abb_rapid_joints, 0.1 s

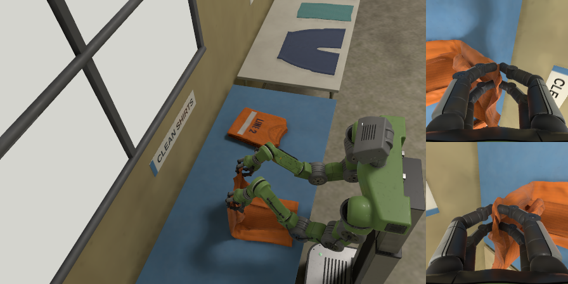R joints -10 -1 66 69 134 119 -33, 640 -124 1123, 62 1 -79, -79 -1 -62, 0, tips 19 -9 144, 18 7 143, -18 8 144, -18 -8 145. L joints -15 19 32 93 118 137 -43, 639 92 1135, 62 1 -79, 79 1 62, 1, tips 18 9 144, 18 -7 143, -18 -9 143, -18 8 144. Torso joints 756. Base. Camera 270 945 2710, 28 -59 -76, -95 -27 -13
T_ROB_R: MoveAbsJ [-10.1,-1.2,66.5,68.7,134.1,118.6,-33.4], vmax, fine, tool0;
T_ROB_R: g_MoveTo 0.4;
T_ROB_R: Set_thumb [18.6,-9.5,144.5];
T_ROB_R: Set_index [18.4,6.9,142.9];
T_ROB_R: Set_middle [-18.4,8.3,143.5];
T_ROB_R: Set_ring [-18.4,-8.1,144.5];
T_ROB_L: MoveAbsJ [-15.0,19.4,31.8,93.5,118.0,137.0,-42.5], vmax, fine, tool0;
T_ROB_L: g_MoveTo 0.6;
T_ROB_L: Set_thumb [18.3,9.5,143.6];
T_ROB_L: Set_index [18.4,-7.2,142.6];
T_ROB_L: Set_middle [-18.4,-8.9,143.4];
T_ROB_L: Set_ring [-18.4,8.1,143.6];
Set_torso [756.4];
Set_base [0.0,0.0,0.0];

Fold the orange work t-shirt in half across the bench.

T_ROB_R: MoveAbsJ [-9.9,0.8,65.5,67.3,134.3,117.9,-32.7], vmax, fine, tool0;
T_ROB_R: g_MoveTo 0.0;
T_ROB_R: Set_thumb [18.0,19.3,125.6];
T_ROB_R: Set_index [18.4,-31.1,115.5];
T_ROB_R: Set_middle [-18.4,-30.9,114.8];
T_ROB_R: Set_ring [-18.4,32.2,113.3];
T_ROB_L: MoveAbsJ [-14.7,20.9,30.4,92.6,119.8,134.9,-41.2], vmax, fine, tool0;
T_ROB_L: g_MoveTo 0.0;
T_ROB_L: Set_thumb [18.3,-17.6,126.6];
T_ROB_L: Set_index [18.4,28.6,116.5];
T_ROB_L: Set_middle [-18.4,29.8,115.5];
T_ROB_L: Set_ring [-18.4,-30.3,115.3];
Set_base [-8.0,-0.8,0.1];
